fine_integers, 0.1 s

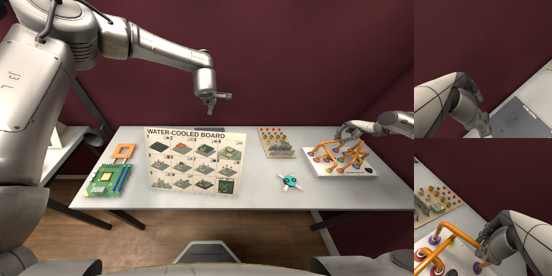R 603 -689 932, 3 1 -100, 99 15 3, 7, tips 17 39 135, 26 62 136, 7 62 135, -11 47 60. L 707 -27 1045, 10 1 -99, -99 12 -10, 12, tips 16 -31 123, 18 -71 123, 7 -47 80, -11 -44 71. Base. Camera 136 -4 1456, 68 0 -73, -1 -100 0
60311,-68933,93222,20346,23698,418,664,1662,3913,13457,2644,6177,13605,724,6217,13506,-1072,4688,6031,70672,-2697,104466,-20275,22904,-900,1183,1638,-3086,12273,1802,-7093,12339,660,-4684,8012,-1068,-4356,7103,0,0,0

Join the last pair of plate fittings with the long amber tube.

60336,-68953,92858,20349,23699,429,0,1861,5789,12835,2387,5063,13197,649,5500,13137,-1071,4694,6031,70657,-2710,104478,-20274,22902,-901,1151,1679,-3083,12281,1796,-7067,12329,695,-4653,8038,-1068,-4356,7112,5,-3,-4
